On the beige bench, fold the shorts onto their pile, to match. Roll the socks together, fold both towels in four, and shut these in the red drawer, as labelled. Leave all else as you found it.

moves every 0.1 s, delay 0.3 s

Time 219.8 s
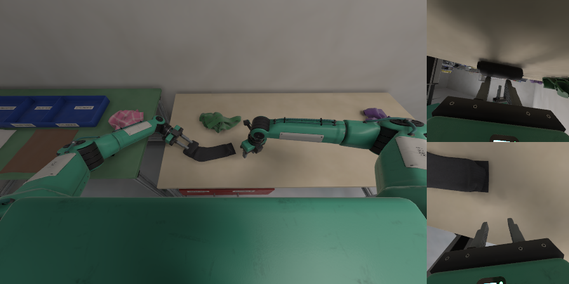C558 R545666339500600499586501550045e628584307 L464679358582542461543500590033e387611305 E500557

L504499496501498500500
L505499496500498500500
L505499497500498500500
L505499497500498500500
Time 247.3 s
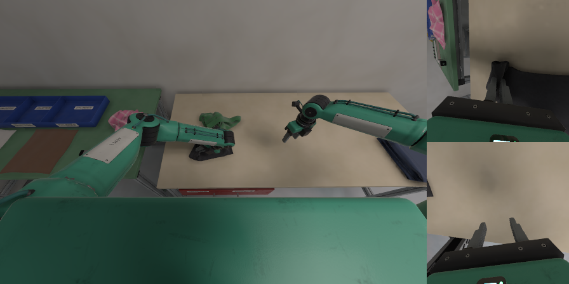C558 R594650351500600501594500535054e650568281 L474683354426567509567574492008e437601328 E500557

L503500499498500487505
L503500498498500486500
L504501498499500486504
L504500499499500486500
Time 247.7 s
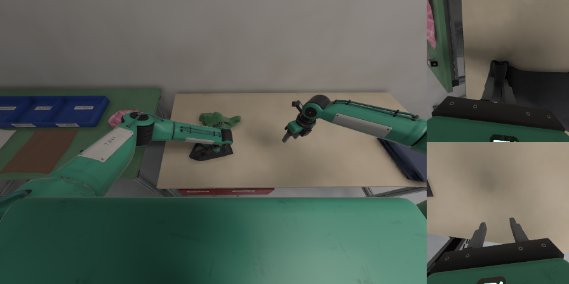C558 R594650351500600501594500535054e650568281 L475684354435576508575565491023e432600328 E500557

L504500498498500486507
L505500498498500486500
L506500498498500486508e482499497
L507500498498500486500e483499496
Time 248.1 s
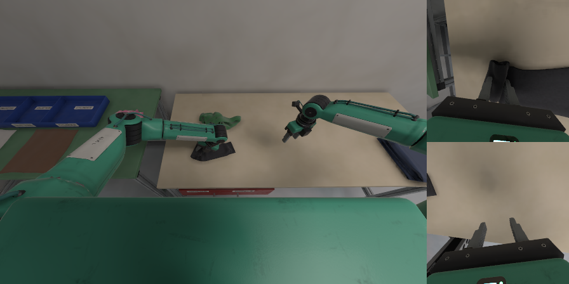C558 R594650351500600501594500535054e650568281 L477684354452588506587548490034e422599327 E500557

L508499498498500486505e483501495
L509498498498500486500
L508495498499500486500
L504488498499500487500
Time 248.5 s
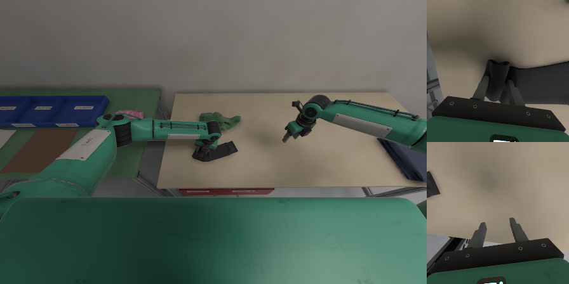C558 R594650351500600501594500535054e650568281 L480684353472596504595528488047e414599326 E500557

L500482499498500489500
L497482500498500490500
L496484500499500490500
L493489500499501491500
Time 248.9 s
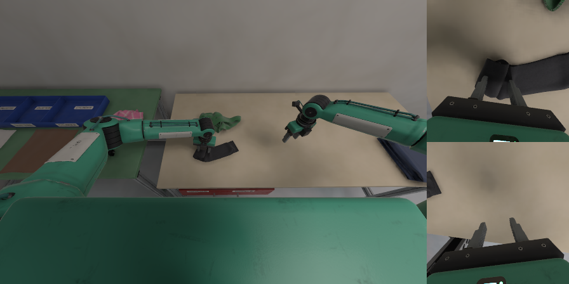C558 R594650351500600501594500535054e650568281 L483681353491600502599509488047e405600323 E500557

L490493500499502491500
L486495501499502491500
L482496500498502491500
L480497500498502492500e476495487
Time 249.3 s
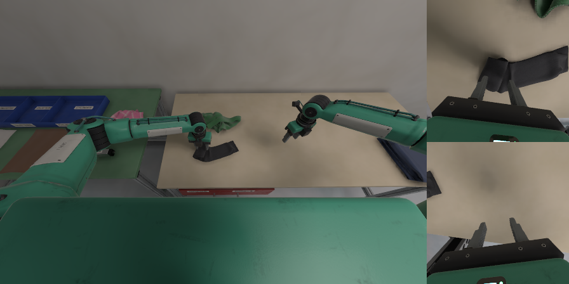C558 R594650351500600501594500535054e650568281 L481675353505600500599495487047e396598320 E500557

L478497501499501492500
L481498501499501493500
L487499500499501495500
L493499500
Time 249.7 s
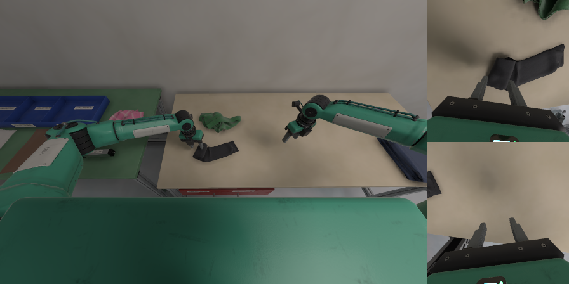C558 R595650351500600501594500535054e651568281 L474674354518598497597482484047e386597314 E500557

hold
hold
hold
L505502498500503499500
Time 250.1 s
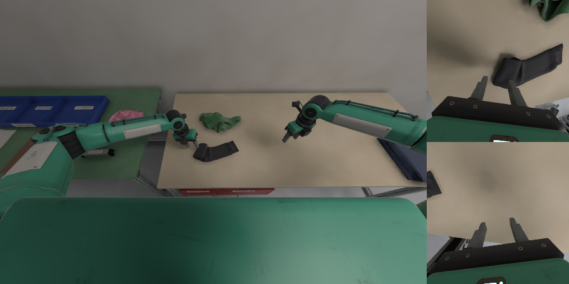C558 R595651351500600501594500535054e651568281 L469674355524597496596475483047e379596310 E500557

L510506497500507497503
L512511496499510495500
L510514496498511495500
L506517498499507497500
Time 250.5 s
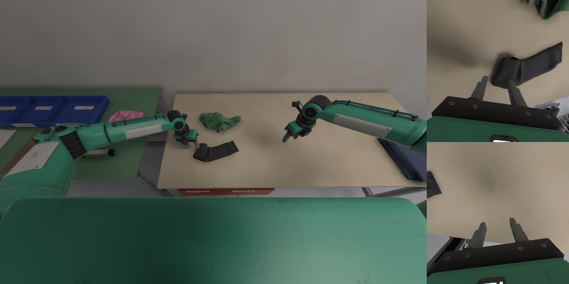C558 R595651351500600501594500535054e651568281 L471674354525597495595474480047e380597310 E500557

L501518499
L500516498
L500511499
L499505499
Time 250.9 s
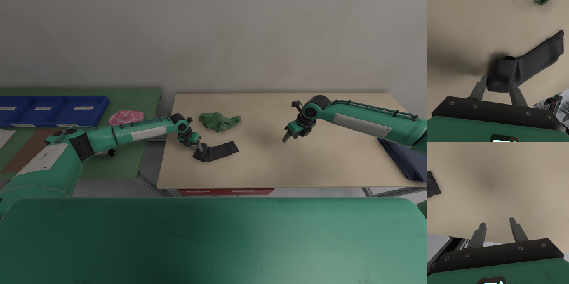C558 R595651351500600501594500535054e650568281 L474682353529595490590469469050e383601311 E500557

hold
hold
hold
L500499499500500498495
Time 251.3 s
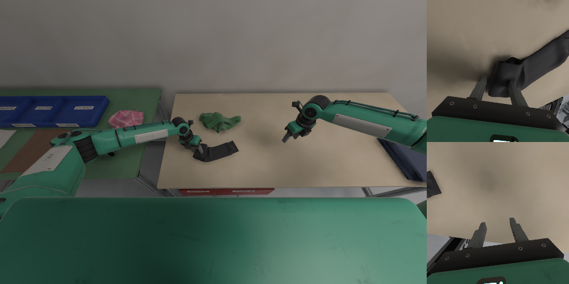C558 R595651351500600501594500535054e650568281 L474686353529595490590469469050e385603310 E500557

L501499499499501496488
L502500499498501494500e499502499
L503499498498500492495
L504498498497500492500
L503498498497500492496
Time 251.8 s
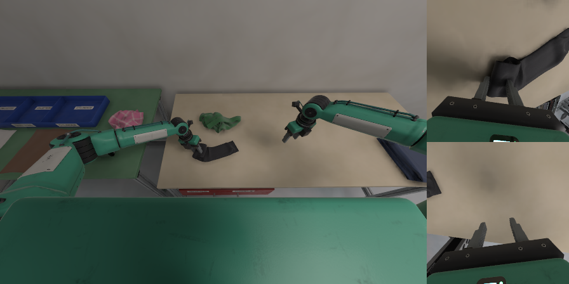C558 R595651351500600501594500535054e650568281 L475686353533594488588465469038e384604309 E500557

L503499498497500492500
L502500498497500492496
L502499498498500492500
L501499498498500492497
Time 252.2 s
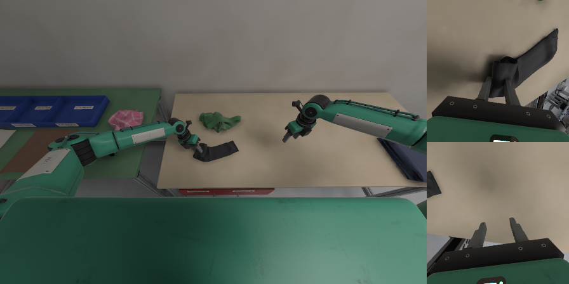C558 R595650351500600501594500535054e651568281 L476685353544588484583453471029e383605308 E500557

L501499499497500492500
L501499499497500492497
L501499499497500491500
L501498499498499492500
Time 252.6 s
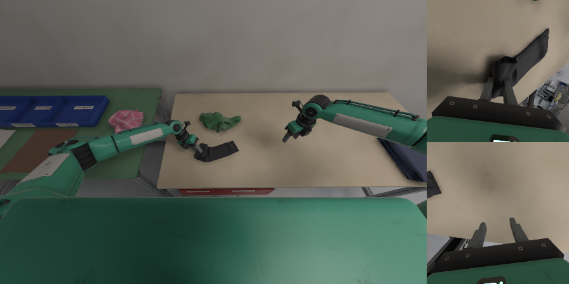C558 R595650351500600501594500535054e651568281 L477685352554582481577442473022e382608305 E500557

L500499499498499494500
L500499499499500496500
hold
L500499499500500499500
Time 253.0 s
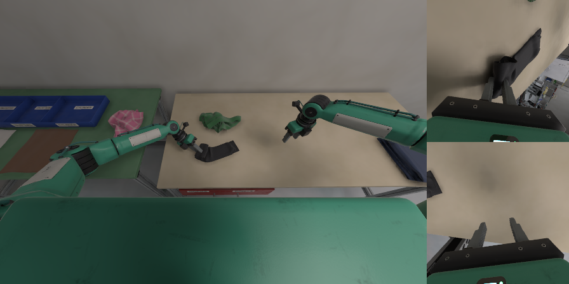C558 R595650351500600501594500535054e651568281 L478685352564574478570433476019e382612302 E500557

hold
hold
L499499499500500500490
L500500499500500500490
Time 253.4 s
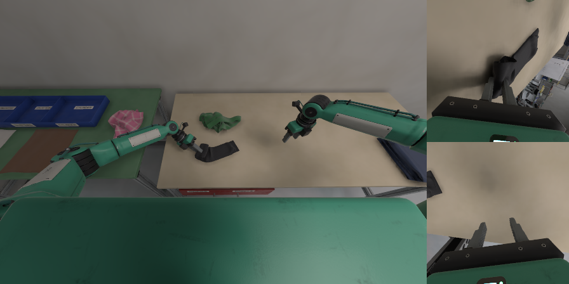C558 R595650351500600501594500535054e651568281 L478685352566572477568430476019e383613301 E500557

L500500499500500500490
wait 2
L499499499500500500493
L499499499500500500495
hold
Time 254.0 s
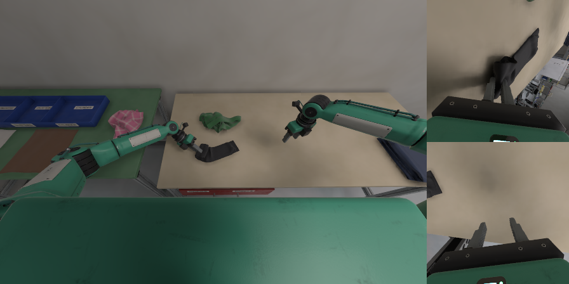C558 R595650351500600501594500535054e651568281 L478685352566572477568430476010e383613301 E500557

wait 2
L499497500501500503500
L500495500502499506500e499489508
L500494499504499510500
L500493498504499512500
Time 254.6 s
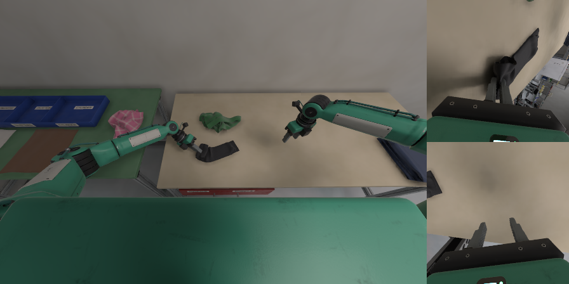C558 R595650351500600501594500535054e651568281 L478685352566572477568430476008e383613301 E500557

L500492499504499513500
L500493499504499513500
L500493499504498513500
L500493499504497513500
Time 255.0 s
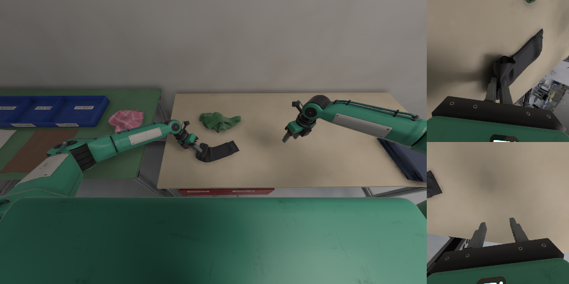C558 R595650351500600501594500535054e651568281 L478683352558580481575439475008e382607304 E500557

L501493499503496513500
L501494498503496513500
L502494498503497513500
L502494499503497513500
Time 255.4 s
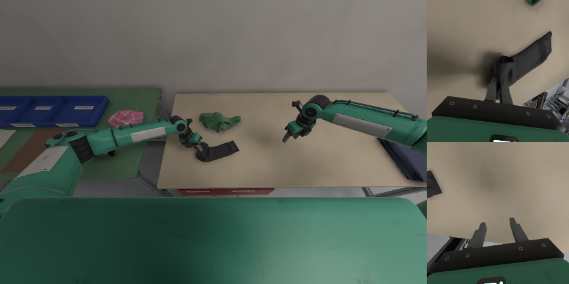C558 R595650351500600501594500535054e650568281 L479680352539591488588459474008e383602310 E500557

L502494499503497513500
L501495499504497514500
L502496498504497514500e520492515
L502497498503496513500e522494514
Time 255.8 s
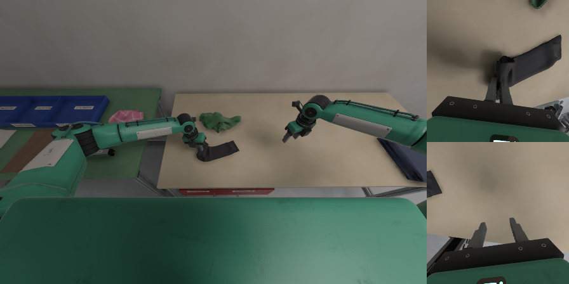C558 R595650351500600501594500535054e650568281 L480678352521598494595478478008e388599315 E500557

L501499498502496513500
L501500498501495513500
L502499499501495513500
L502499498501495513500
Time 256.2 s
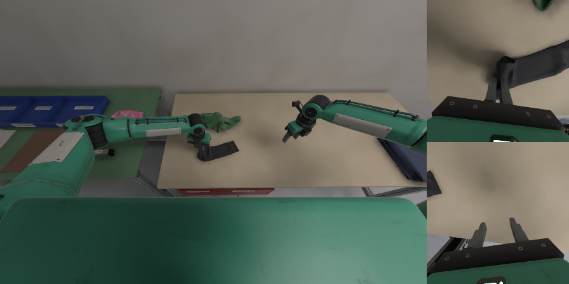C558 R595650351500600501594500535054e650568281 L481676352501600500598499483008e397596321 E500557

L502499497501495513500
L503498497501495513500
L503499498501495513500
L503499498501495513500
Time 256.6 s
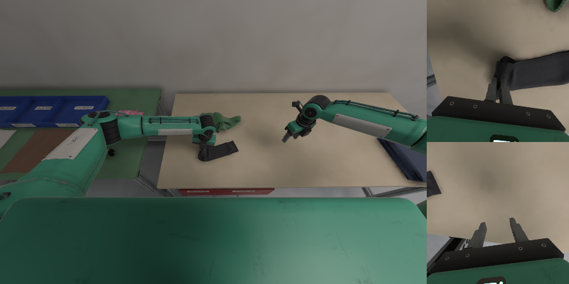C558 R594651351500600501594500535054e650568281 L482676351481598501598519490008e407596325 E500557

L503499498501495513500e530499506
L504499498501495512500
L504499498501495512500
L505500498500494513500
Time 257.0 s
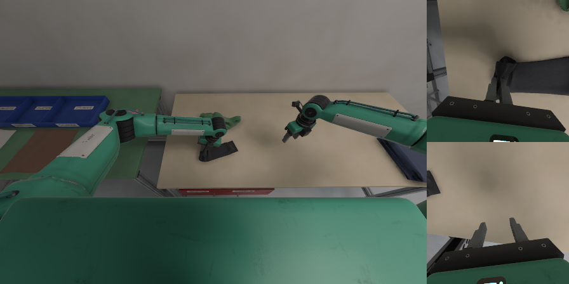C558 R594651351500600501594500535054e650568281 L483676351462593499593538498007e419596328 E500557

L506502498499494513500e537499501
L506504498499494512500e539494502
L507505498499493512500e541494500
L507505498499493511500e540499497
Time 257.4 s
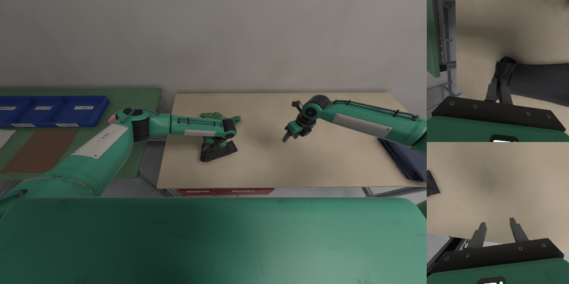C558 R594650351500600501594500535054e650568281 L486676350446584496584555506007e432597329 E500557

L508505499499495508500e534503494
L510506499499496505500
L511506499500496503500
L511506499501497501500
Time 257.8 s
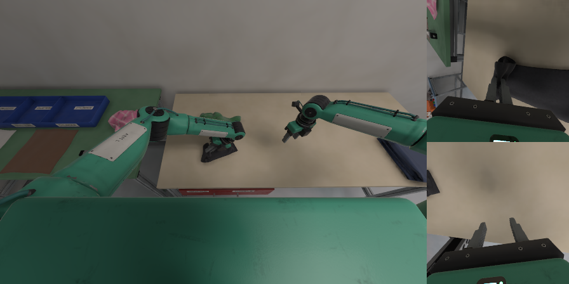C558 R594650351500600501594500535054e650568281 L489679350432572488571569512007e448595329 E500557

L509506500500498500500
L506504500500498500500
hold
L500500499
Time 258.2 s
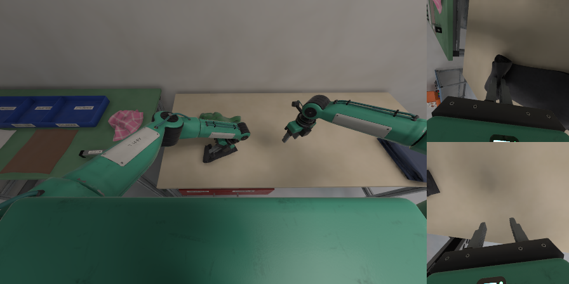C558 R594650351500600501594500535054e650568281 L494682350429569483567573516007e459598326 E500557

hold
hold
L501500499501501497504
L502500500502501493512
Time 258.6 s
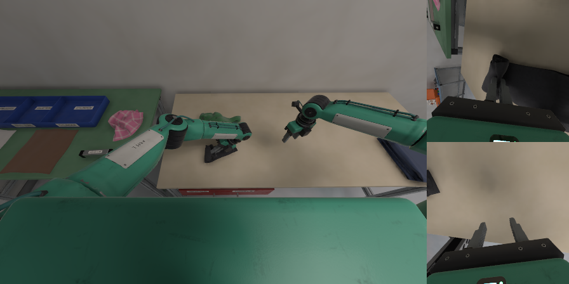C558 R594650351500600501594500535054e650568281 L496683350429568482566573517007e461599325 E500557

L502500500503500490500
L502500500503499487505
L503500500503500486500
L503500500503500486505
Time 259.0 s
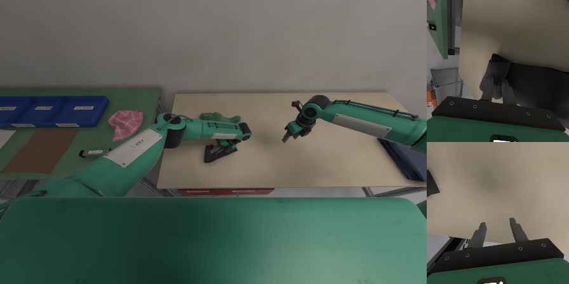C558 R594650351500600501594500535054e650568281 L496683350433572484570569517019e459599326 E500557

L503499500503500486500e475496505
L504499500503500486508
L505499500503500486500
L506499500503499486506
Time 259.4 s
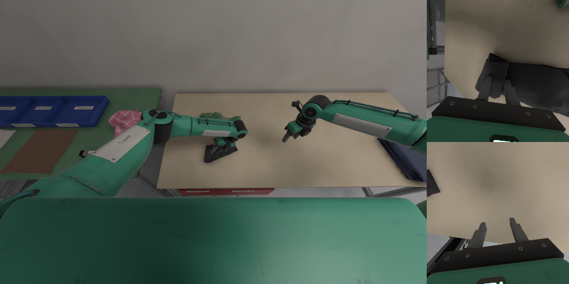C558 R594650351500600501594500535054e650568281 L498684351448585487582553520029e448597329 E500557

L507499501503499486500
L507498501504500487504e481499500
L506495501504500487500e482497501
L505491501503500487500
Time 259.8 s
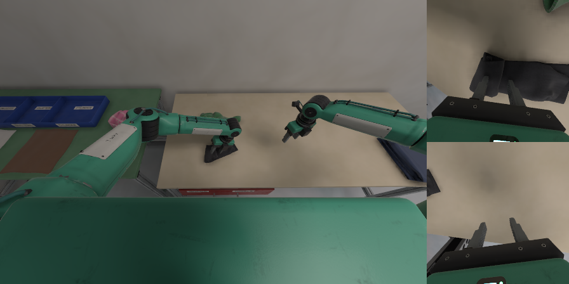C558 R594650351500600501594500535054e650568281 L501683351468594492592533522043e437596330 E500557

L503484500502500488500
L501479499502500489503
L499482499502501490500
L497488498502502491500
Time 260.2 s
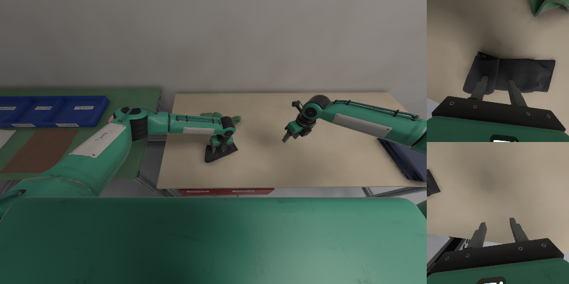C558 R594650351500600501594500535054e650568281 L504682352484599497596516524047e427595330 E500557

L493492498502502492500
L489495497501503492500
L485496496501503492500
L482496495502503492500
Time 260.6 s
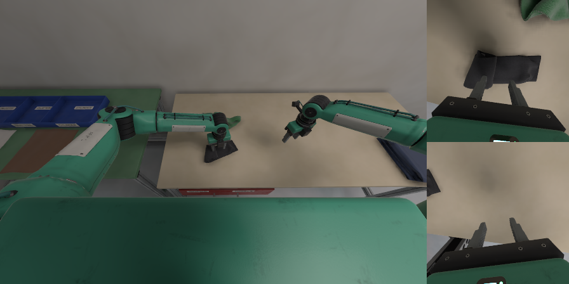C558 R594650351500600501594500535054e650568281 L504675352500600500597500523050e417594329 E500557

L478497494502503492500e467498489
L476498494501503492500e467497488
L479498495501503494500
L485499496500502496500
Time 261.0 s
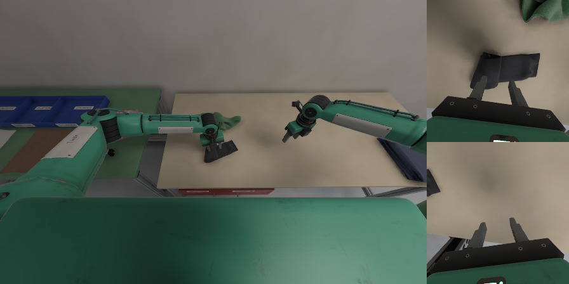C558 R594650351500600501594500535054e650568281 L498673351514599503597486518050e404594325 E500557

L492499498500501498500
hold
hold
L498504498500501498503
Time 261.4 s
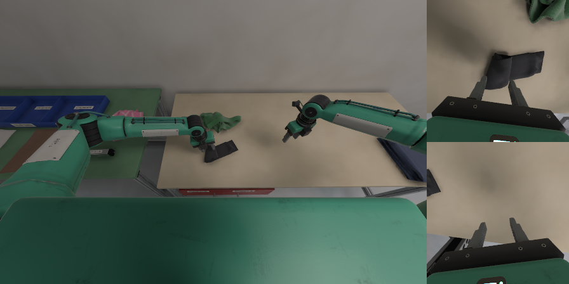C558 R595650351500600501594500535054e651568281 L490672349523597503596477513050e393593321 E500557

L496509497500503496504
L496514497501504494500
L496517498501504493500
L498519498500503496500
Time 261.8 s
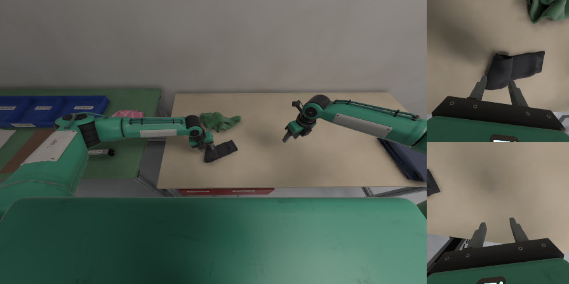C558 R595650351500600501594500535054e650568281 L489672349524597503596476513050e391593320 E500557

L500519498
L500514499
L500510499
hold
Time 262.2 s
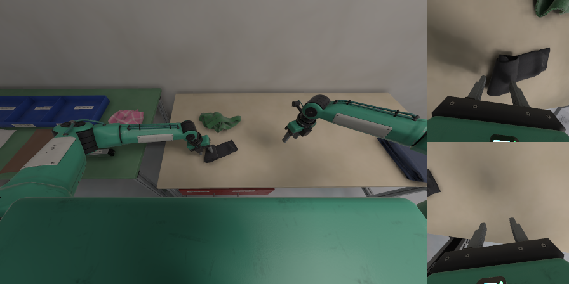C558 R595650351500600501594500535054e651568281 L488680348532595502594468507054e389598316 E500557

L499501499
hold
hold
L500499499501500497495
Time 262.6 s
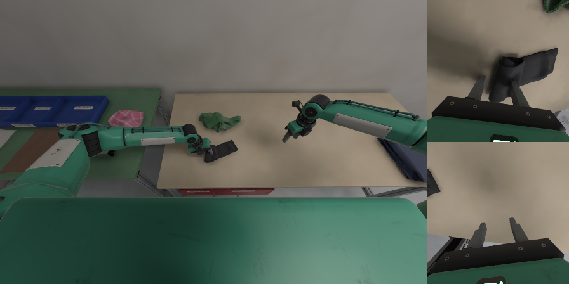C558 R595650351500600501594500535054e650568281 L488685348532595502594468507054e390600315 E500557

L501499499501500495487
L502499499501500493500e496501496
L503499499500500492495
L503499499500500492500
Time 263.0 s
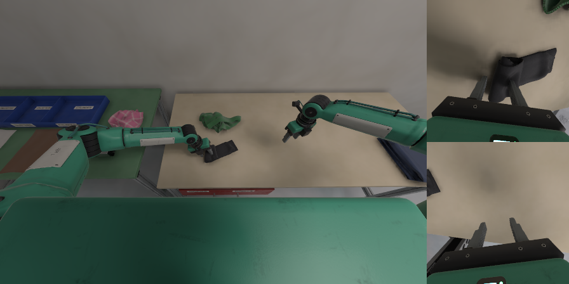C558 R595650351500600501594500535054e650568281 L488685348535594503593465507041e389601315 E500557

L503499499501500491495
L503499500501500491500
L502499499501500491496
L502499499501500491500
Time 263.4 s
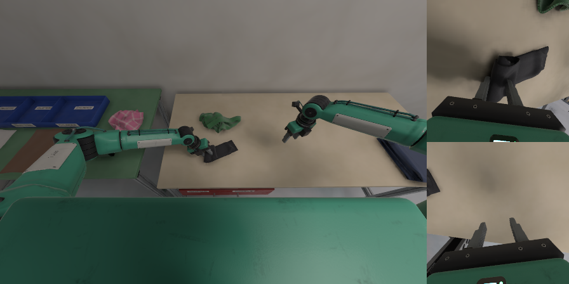C558 R595651351500600501594500535054e650568281 L490685348545589503589454506031e387602312 E500557

L502499500500500491497
L502499500500500491500
L501500499501500491497
L501499499501500491500
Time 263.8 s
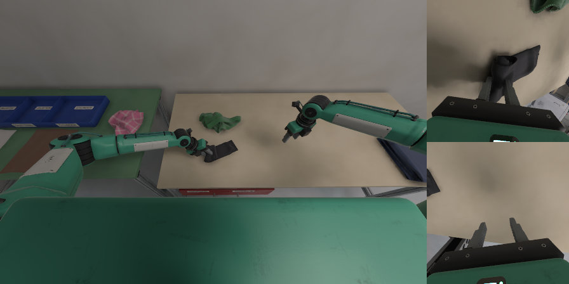C558 R595651352500600501594500535054e650568281 L491685349557582504582443505025e384605308 E500557

L501499499501500491500
L501499500501500493500e498505494
L500499500500500495500
hold
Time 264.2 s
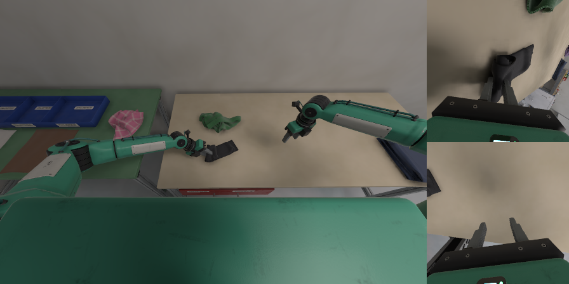C558 R595651352500600501594500535054e650568281 L492685349568574504573432505022e381608304 E500557

hold
hold
hold
L500499498501500500490
